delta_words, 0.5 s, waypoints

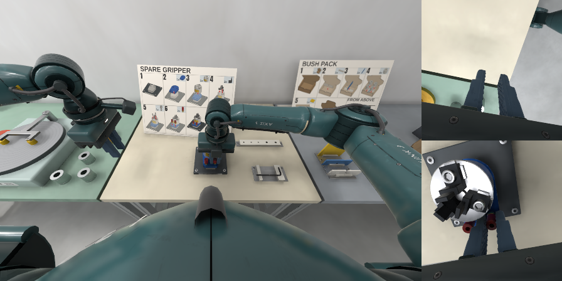R 16 427 290, -2 100 1, 100 2 -1, 14. L -269 318 252, -1 100 0, 0 0 -100, 20. Base. Head 0 48. Camera 1341, 0 74 67, 100 0 0

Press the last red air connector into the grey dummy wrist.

R down 1 tipaway 0 close 13 L away 1 tipaway 0 B500500500 E500500
